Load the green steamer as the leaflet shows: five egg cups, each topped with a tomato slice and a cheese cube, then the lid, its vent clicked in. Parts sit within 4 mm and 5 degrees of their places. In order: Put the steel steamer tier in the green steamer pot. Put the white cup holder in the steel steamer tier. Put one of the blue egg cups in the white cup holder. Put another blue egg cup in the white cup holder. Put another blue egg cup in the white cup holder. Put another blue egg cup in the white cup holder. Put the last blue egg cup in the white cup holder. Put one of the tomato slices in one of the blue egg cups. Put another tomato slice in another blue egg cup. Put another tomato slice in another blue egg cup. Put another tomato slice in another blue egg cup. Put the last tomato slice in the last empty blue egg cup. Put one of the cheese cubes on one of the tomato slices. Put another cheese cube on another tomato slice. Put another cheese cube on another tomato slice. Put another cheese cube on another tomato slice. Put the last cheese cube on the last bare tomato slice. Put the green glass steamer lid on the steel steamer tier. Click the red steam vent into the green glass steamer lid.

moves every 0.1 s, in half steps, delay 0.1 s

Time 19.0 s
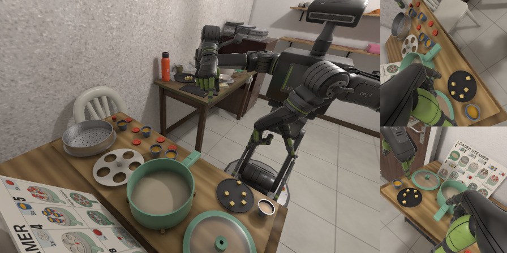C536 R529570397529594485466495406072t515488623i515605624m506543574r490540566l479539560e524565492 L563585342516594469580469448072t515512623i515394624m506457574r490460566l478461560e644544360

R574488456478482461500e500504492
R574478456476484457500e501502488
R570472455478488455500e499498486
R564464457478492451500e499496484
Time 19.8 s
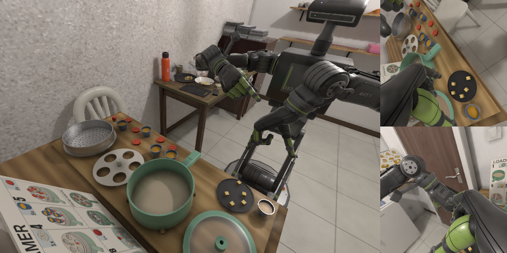C536 R557556375584543466470483406072t515488623i515606624m506543574r490540566l479539560e524565488 L563586342516594469580469448072t515512623i515394624m506457574r490460566l478461560e644544359

R490462451491522437500e501500486
R478470455497524436500e501500486
R472476461501526436500e501498488
R470482466507524434500e500494492
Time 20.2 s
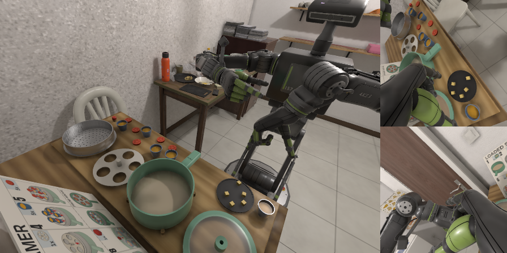C536 R553547364587498450450497413072t515488623i515606624m506543574r490540566l479539560e524565484 L563586342516594469580469448072t515512623i515394624m506457574r490460566l478461560e644544359

R475488475511520434500e500490492
R481496481515518435500e498486496
R483506485521518435500
R485520489525518435500
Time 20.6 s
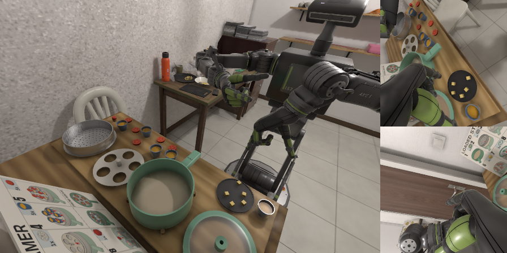C536 R546545358568465436444533424072t515488623i515606624m506543574r490540566l479539560e524562483 L563586342516594469580469448072t515512623i515394624m506457574r490460566l478461560e644544359

R488528493529516435500
R486548495533518438500e500484500
R478554495537522438500e500488498 Le496500500
R464560492539528438500
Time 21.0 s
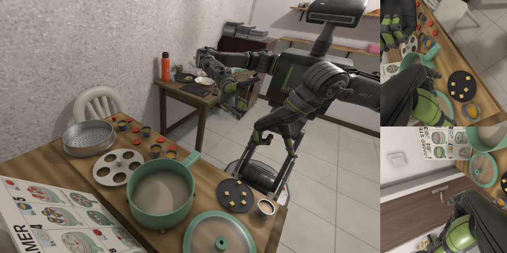C536 R541553356536455418461572443072t515488623i515606624m506543574r490540566l479539560e524559484 L563585342516594469580469448072t515512623i515394624m506457574r490460566l478461560e644544360

R444558489539538438500
R420548488539546436500e503482472
R408538492539554434500
R412534500539556432500
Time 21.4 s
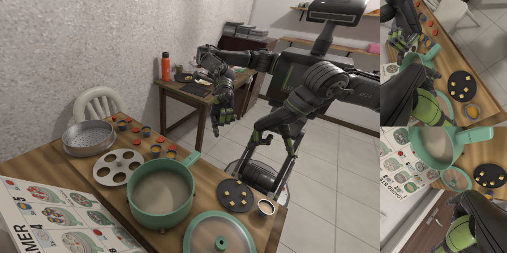C536 R523566353489475404492597476072t515488623i515606624m506543574r490540566l479539560e524555481 L563585342516594469580469448072t515512623i515394624m506457574r490460566l478461560e644544359

R431532511537554432500
R457526520537550432500
R487520525535544434500
R511512527535538434500
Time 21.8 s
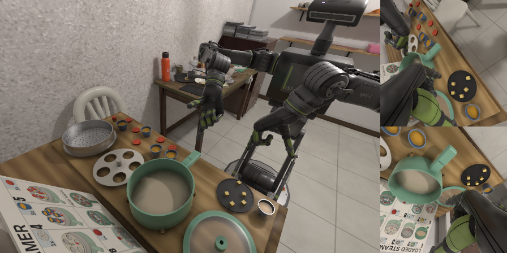C536 R508575357450519415539592498072t515488623i515606624m506543574r490540566l479539560e526550472 L563586342516594469580469448072t515512623i515394624m506457574r490460566l478461560e644544359

R531504528535532436500
R545494530533526436500
R555486531531526435500
R555482527531530437500 L504498502
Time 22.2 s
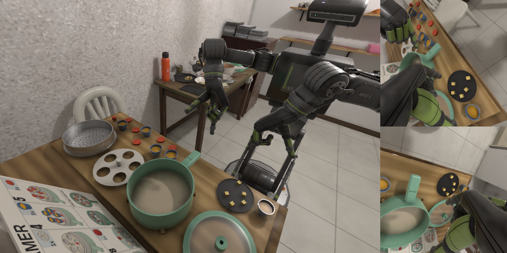C536 R516577364454563438579561504072t515488623i515606624m506543574r490540566l479539560e529547463 L563586342516594469580469448072t515512623i515394624m506457574r490460566l478461560e644544359

R543488516529536445500
R526500507522540459500
R512510503517542471500
R504514500515540477500
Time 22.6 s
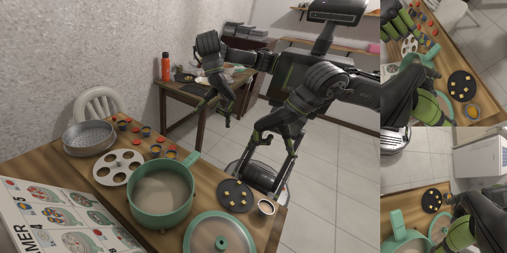C536 R524577368469587463595529487072t515488623i515606624m506543574r490540566l479539560e532546456 L563586342516594469580469448072t515512623i515394624m506457574r490460566l478461560e645544359

R502516498515536483500e509516476
R502518496513534487500e509520482
R502518496511530488500e507516486
R500514498508526490500e505514488
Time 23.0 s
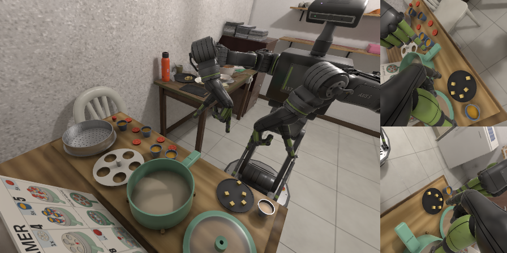C536 R524582368474594481591518464072t515488623i515606624m506543574r490540566l479539560e533548453 L563586342516594469580469448072t515512623i515394624m506457574r490460566l478461560e644545359

R500510498506524490500e504514490
R500510500506520492500
R502508500506514494500
R504504500504510496500
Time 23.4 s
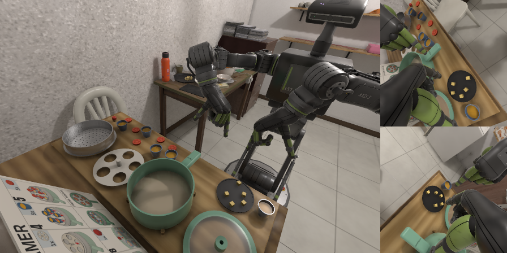C536 R523585368478597490585514450072t515488623i515606624m506543574r490540566l479539560e533551451 L563586342516594469580469448072t515512623i515394624m506457574r490460566l478461560e644545359

R504502500502508498500
R502500500
hold
hold
hold
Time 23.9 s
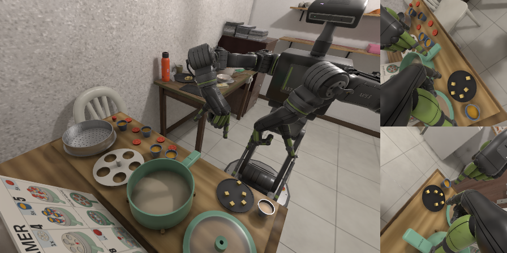C536 R523586368479598493583514446072t515488623i515606624m506543574r490540566l479539560e534551451 L563586342516594469580469448072t515512623i515394624m506457574r490460566l478461560e644545359

hold
hold
R508496502
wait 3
B502499499
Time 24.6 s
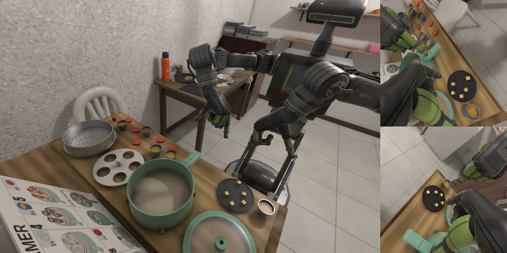C536 R524586368479598493583514446072t515488623i515606624m506543574r490540566l479539560e533551451 L563586342516594469580469448072t515512623i515394624m506457574r490460566l478461560e644545359

B507496495
B513492490
B520487485
B527483481
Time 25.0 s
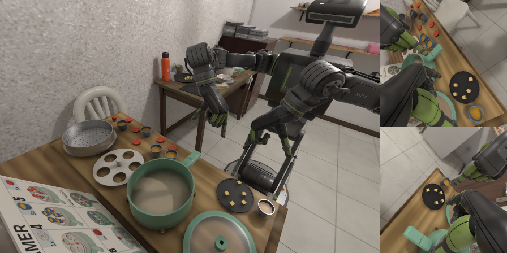C536 R520585369478597493582514445072t515488623i515606624m506543574r490540566l479539560e530551451 L559585343515594469579469447072t515512623i515394624m506457574r490460566l478461560e639545358

B532480476
B537476472
R502496504 B541473469
B546471466
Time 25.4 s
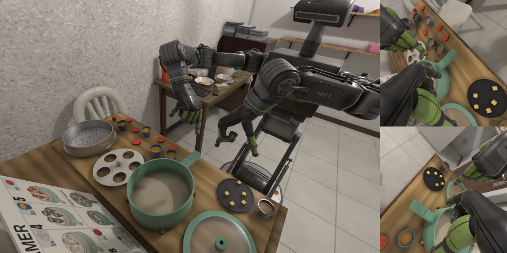C536 R498586373478598495578514439072t515488623i515606624m506543574r490540566l479539560e514552454 L534586344514594468575469441072t515512623i515394624m506457574r490460566l478461560e617545354

B548469464
B550467463
B552466462
B553465460
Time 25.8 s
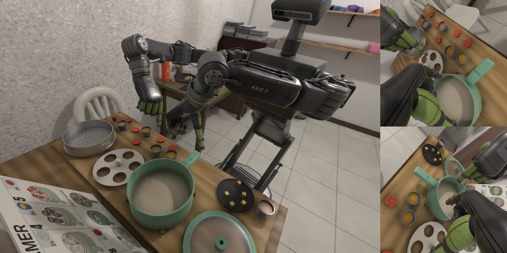C536 R465586382478598497571514431072t515488623i515606624m506543574r490540566l479539560e490551462 L498586349510594467568469434072t515512623i515394624m506457574r490460566l478461560e581545351

B552466460
B551467462
B549468463
B546470465
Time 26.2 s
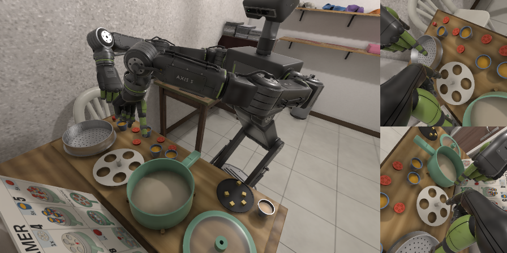C536 R430586397478598500562514423072t515488623i515606624m506543574r490540566l479539560e465551473 L459586361506594466559469426072t515512623i515394624m506457574r490460566l478461560e542545351

B543472468
B539475471
B533479475
B529482479
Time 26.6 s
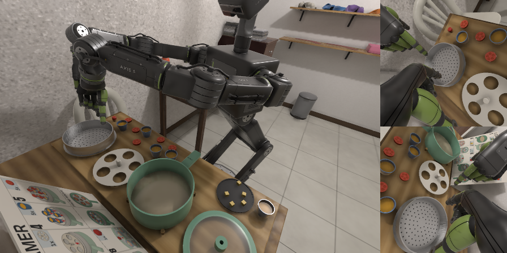C536 R402586412478598502554514417072t515488623i515606624m506543574r490540566l479539560e445551485 L428586373503594465552469420072t515512623i515394624m506457574r490460566l478461560e510545355

B523486483
B516490488
B509494493
hold
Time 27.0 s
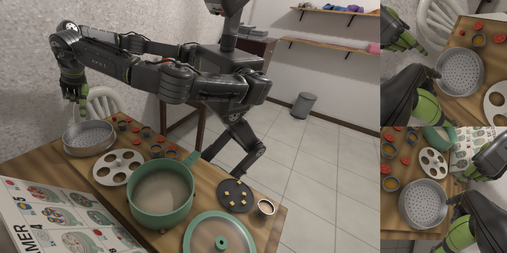C536 R388586422478598503549514414072t515488623i515606624m506543574r490540566l479539560e435551492 L412586381501594465547469418072t515512623i515394624m506457574r490460566l478461560e493545359

hold
hold
hold
hold
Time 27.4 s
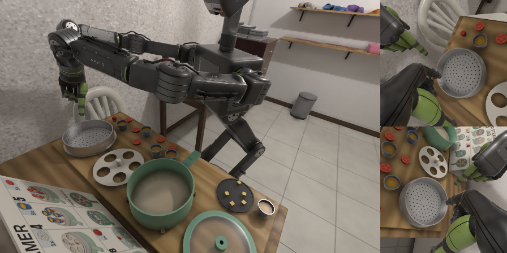C536 R388585422478597503549514414072t515488623i515606624m506543574r490540566l479539560e434551492 L411585382500594465547469417072t515512623i515394624m506457574r490460566l478461560e491545359

hold
hold
hold
hold
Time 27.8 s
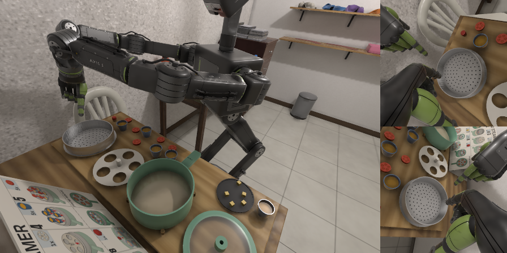C536 R388586422478598503549514414072t515488623i515606624m506543574r490540566l479539560e434551492 L411586382501594465547469417072t515512623i515394624m506457574r490460566l478461560e491545360

hold
R504496500 L504496500
R504484500e500488494 L504486500e496490504
R504468500e500470494 L504468500e496472504
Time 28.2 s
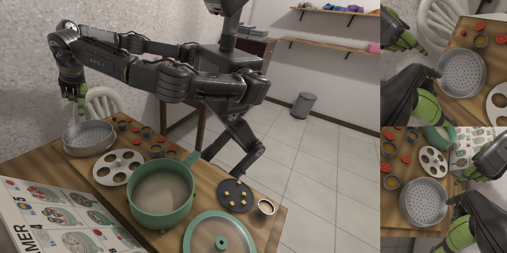C536 R388585422478598503549514414072t515488623i515606624m506543574r490540566l479539560e434551492 L411586382500594465547469417072t515512623i515394624m506457574r490460566l478461560e491545360

R504454498e500458492 L504454498e498458506
R504456498e500460490 L504456498e498460508
R504462500e500466492 L504464500e496468506
R504476500e500476494 L504478500e496480502
